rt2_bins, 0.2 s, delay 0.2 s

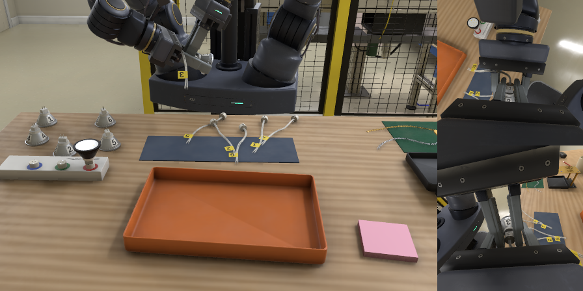R 435 14 153, -37 78 -50, 91 41 -4, 48. L 447 -13 180, 25 -43 -87, -89 -45 -4, 16. Camera 1336 219 450, -86 -16 -48, -18 98 0

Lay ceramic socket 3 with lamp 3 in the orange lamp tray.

0 128 128 128 128 128 128 166 127 127 128 128 128 128 255
